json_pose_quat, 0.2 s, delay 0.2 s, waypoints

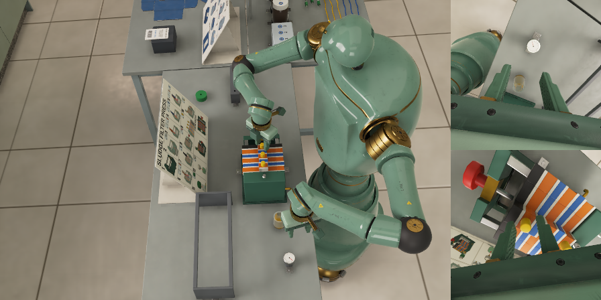R 360 -48 192, -1 0 -100, -49 87 1, 32. L 368 339 239, 1 0 -100, 100 -1 1, 46. Base. Camera 668 910 1584, -10 -57 -81, -96 27 -7
{"right": {"position": [0.360, -0.048, 0.192], "rotation": [0.005, 0.256, -0.967, -0.002], "gripper": 0.032}, "left": {"position": [0.368, 0.339, 0.239], "rotation": [0.001, 0.709, 0.705, 0.004], "gripper": 0.046}, "base": [0.000, 0.000, 0.000]}

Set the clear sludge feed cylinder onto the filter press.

{"right": {"position": [0.360, -0.048, 0.202], "rotation": [0.002, 0.256, -0.967, -0.001]}, "left": {"position": [0.369, 0.333, 0.233], "rotation": [0.001, 0.693, 0.721, 0.004], "gripper": 0.066}}
